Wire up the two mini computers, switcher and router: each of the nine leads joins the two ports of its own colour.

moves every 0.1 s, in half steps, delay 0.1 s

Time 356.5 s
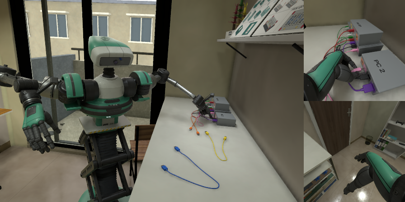C517 R417589412546588510520500402096t515488623i521606624m504606625r487607622l472604602e327552488 L618635609559580495493499400001t515465624i516442625m507455566r490458559l479459553e523566629

L504500498
L503500500
L503502500
hold
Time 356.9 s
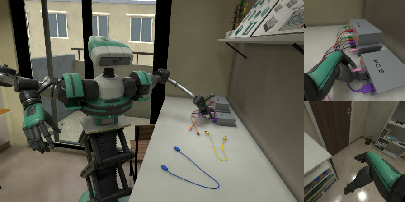C517 R417589412546588510520500402096t515488623i521606624m504606625r487607622l472604602e327552488 L619635609559581495493499400001t515465624i516442625m507455566r490458559l479459553e523566628

L503500497t502494498
L503498497t502493498i501507498r500500499
L503496497t502492498i501508498m500500499l500499499
L503496500t502491497i501510497m500500498r500499498
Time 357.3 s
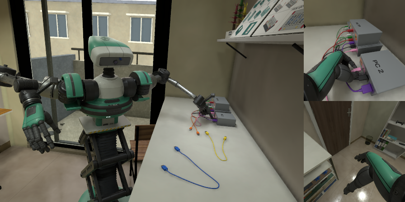C517 R417589412546588510520500402096t515488623i521606624m504606625r487607622l472604602e327552488 L620635609559581495493499400000t515464624i516442625m507455566r490458559l479459553e524566628

L503498503t503489497i502512496r500499498l500499498
L504502501t503488496i503514495m500500498
L504504498t503486495i503515494
Lt503484494i502516493
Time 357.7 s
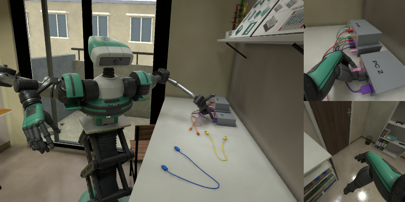C517 R417589412546588510520500402096t515488623i521606624m504606625r487607622l472604602e327552488 L620635609559581495493499400000t515464624i516442625m507455564r490457557l478458551e524566628

Lr500499499
Li503516494
hold
hold
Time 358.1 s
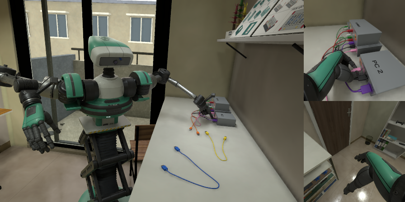C517 R417589412546588510520500402096t515488623i521606624m504606625r487607622l472604602e327552488 L620635609559581495493500400000t515463624i516442625m507455563r490457556l478458551e524566628

L507500498500498500500t504478490i504524489
L510500495t505473488i505529486
L512500492499494499500i505529485
L512502492500490500500
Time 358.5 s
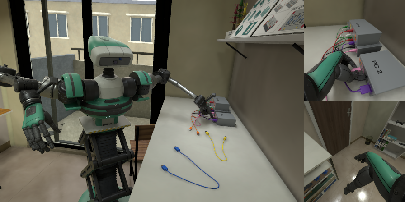C517 R417589412546588510520500402096t515488623i521606624m504606625r487607622l472604602e327552488 L621635609559581496494500400000t515462623i516442625m507455563r490457556l478458551e525567627

L512502490500488500500t506473487e522514488
L514502488500486500500
L517502488499488499500
L518502487500490497500
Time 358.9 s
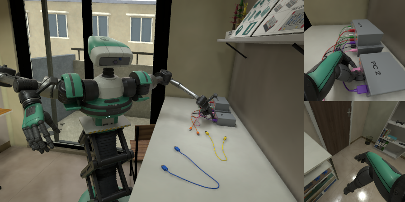C517 R417589412546588510520500402096t515488623i521606624m504606625r487607622l472604602e327552488 L622635608559581501503500400000t514461623i516442625m507455563r490457556l478458551e529569625

L519506488501494499500
L519508491500498500500t508476489i506530486
L518508492
L517504494499500499500
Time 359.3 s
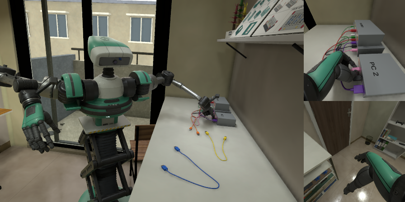C517 R417589412546588509520500402096t515488623i521606624m504606625r487607622l472604602e327552488 L623635607559580505509500400000t513459622i516440626m507455563r490457556l478458551e532569623

hold
L515504492t509478490i506532485
hold
hold
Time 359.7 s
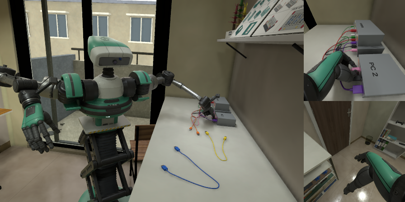C517 R417589412546588509520500402096t515488623i521606624m504606625r487607622l472604602e327552488 L623635607559580506510500400000t512459622i515439626m507455563r490457556l478458551e532569623

L508502497499510499500t508484494i505525490
L501500501499516499500t503494498i501509497
L500500503500516500500t499500500i500499500
L501500501500514500500t499501500
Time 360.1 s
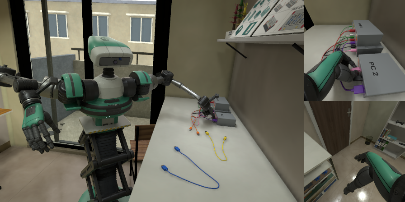C517 R417589412546588509520500402096t515488623i521606624m504606625r487607622l472604602e327552488 L623635608560580502504500400000t513460622i515439626m507455563r490457556l478458551e530569624

L501500499500510500500t500501500i500499500
L500498500500506500500t501502500i500499500
L497486500499504499500t500503500i500499500
L492470503500504500500i500499499e476498514
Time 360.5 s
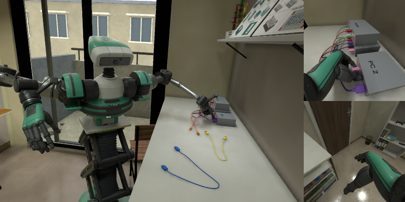C517 R417589412546588509520500402096t515488623i521606624m504606625r487607622l472604602e327552488 L623635607559580498497500400000t512461622i515436626m507455563r490457556l478458551e528567626

L476440505t500501500e463494520
L462420503t501503501i500501500m500500503r500502503l501502502e456488522
L445430492500492503500t502504501m500501504r500501503l501503503e464484516
L437456477500482508500t502508502i500498500m500501508r500502506l500502505e487490505
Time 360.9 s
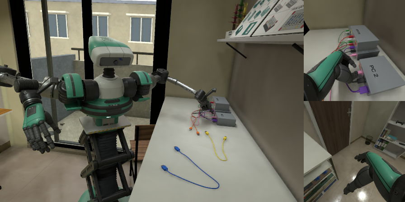C517 R417589412546588510520500402096t515488623i521606624m504606625r487607622l472604602e327552488 L618623608559580497495500400003t512464623i515435626m507456564r490457557l478459551e520566630

L446478458499472513500t502511501i500494499r500501504l500501504e525504488
L461490445498466514500e556502472
L469496439499464516500i500497500m499500502r500500502l501500502e569488461
L472496439498464514500m499500502r500500502e570482453
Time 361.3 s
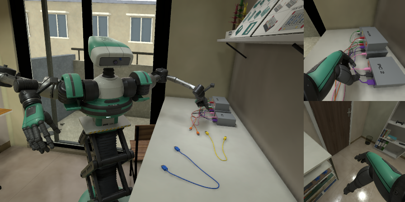C517 R417589412546588509520500402096t515488623i521606624m504606625r487607622l472604602e327552488 L606616601553585506513499401016t515474624i515431625m507457571r490459562l478461557e523565628

L471498437495464514500m500500502r500500502l500500502e565488451
L474498437495462514500m500500502r500500502e560486450
L476500440496464513500e554470444
L478500441495466512500r500501501e546456442
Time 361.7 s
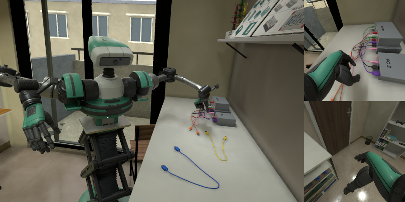C517 R417589412546588510520500402096t515488623i521606624m504606625r487607622l472604602e327552488 L600615588541590517539499408018t515476624i515430625m506457574r490459565l478461559e537562618

L474502440493464510500e540460442
L472500436495464509500e536468443
L471500435493462507500e532474445
L469502433495462506500e528482447
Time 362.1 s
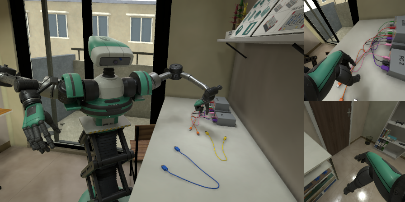C517 R417589412546588509520500402096t515488623i521606624m504606625r487607622l472604602e327552488 L595615577531592523559500419018t515476624i515430625m506457574r490460566l478461559e546553606

L465500432496462504500e524486451
L463500431497462503500e524496454
L462500429499460501500e519488453
L460504428500460500500e515476446
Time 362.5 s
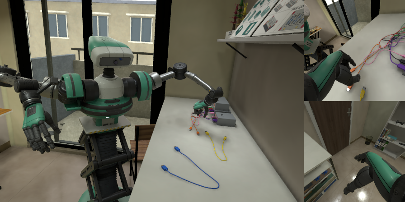C517 R417589412546588509520500402096t515488623i521606624m504606625r487607622l472604602e327552488 L587615560520594528581500442018t515476624i515430625m506457574r490460566l478461559e552551595

L460506425499462499500e507456433
L460508422499462499500e503454429
L460508419501462499500e505474436
L460510419501462499500e508490445
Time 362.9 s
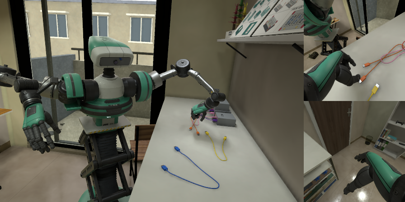C517 R417589412546588510520500402096t515488623i521606624m504606625r487607622l472604602e327552488 L577617544512594533594500467018t515476624i515430625m506457574r490460566l478461559e554543581

L460514419500460500500
L460514419501460499500
L460516419503462500500
L460516417504462501500e504508455
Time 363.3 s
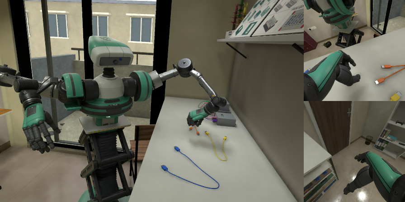C517 R417589412546588509520500402096t515488623i521606624m504606625r487607622l472604602e327552488 L568620527502593538600500495018t515476624i515430625m506457574r490460566l478461559e555542568

L461518415506460500500e505514453
L461520415506462500500
L461520415507462501500
L460522414507462501500
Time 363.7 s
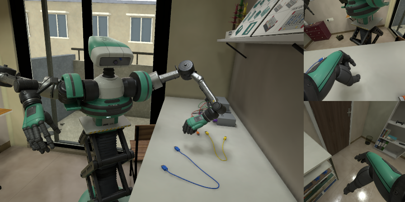C517 R417589412546588510520500402096t515488623i521606624m504606625r487607622l472604602e327552488 L558624509490591541597500522018t515476624i515430625m506457574r490460566l478461559e556544557

L460522414507462504500
L463522417509464505500e501530457
L477516443506474503500e506530479
hold
